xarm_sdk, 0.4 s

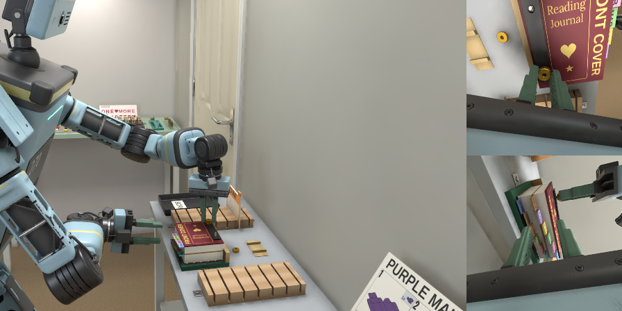R 387 81 61, 98 15 -14, 14 3 99, 36. L 533 111 92, 0 1 -100, -97 25 0, 19. Base. Camera 411 -1245 665, 13 95 -27, 99 -12 4
right.set_servo_cartesian([386.7, 81.1, 60.8, 98.1, 0.3, 98.8])
right.set_gripper_position(281)
left.set_servo_cartesian([533.4, 111.4, 92.0, 179.8, 0.3, -104.4])
left.set_gripper_position(146)
base.move(0.0, 0.0, 0.0)

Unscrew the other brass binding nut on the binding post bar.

right.set_servo_cartesian([386.7, 80.9, 60.6, 98.1, 0.3, 98.8])
left.set_servo_cartesian([533.6, 110.5, 93.0, 179.7, 0.4, -66.1])
left.set_gripper_position(262)
base.move(-0.1, 0.1, 0.0)
